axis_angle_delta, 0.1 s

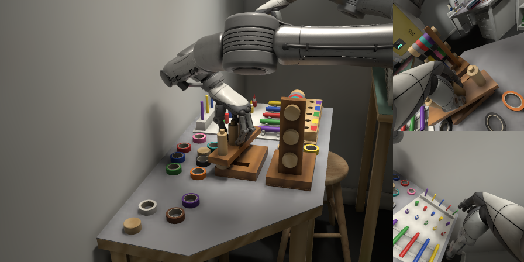R 545 -293 245, 0 0 -100, 100 0 0, 104, tips 9 -10 133, 25 112 135, 7 113 135, -11 113 131. L 564 82 71, 0 0 -100, 98 -19 0, 18, tips 16 -34 133, 25 -68 133, 7 -68 133, -11 -44 65. Base. Camera 317 1044 558, 31 -85 -42, -95 -32 -5

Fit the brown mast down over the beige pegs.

right position: 0.1 0.0 0.0; rotation: 0.34 0.94 0.00 0.1
left position: 0.0 0.1 -2.4; rotation: -0.50 0.48 -0.72 0.3; gripper: 0.3; thumb: 0.0 -0.5 -0.1; index: 0.0 -0.1 0.1; middle: 0.0 0.1 0.0; ring: 0.0 -0.1 -0.2
base: 0.0 0.0 0.0
